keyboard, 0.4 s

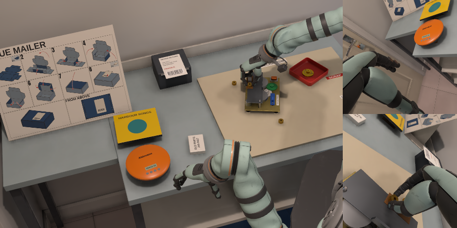R 167 1154 1251, -1 100 0, -99 -1 13, 3, tips 12 28 104, 13 50 106, 6 37 54. L -16 1028 740, 0 100 0, 92 0 -40, 81, tips 13 10 103, 18 -89 104, 3 -89 105. Base. Camera 1222, -6 71 70, 100 8 0

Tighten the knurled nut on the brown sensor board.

R> z7 thumb -6 -14 3 index 3 14 3 middle 0 0 3
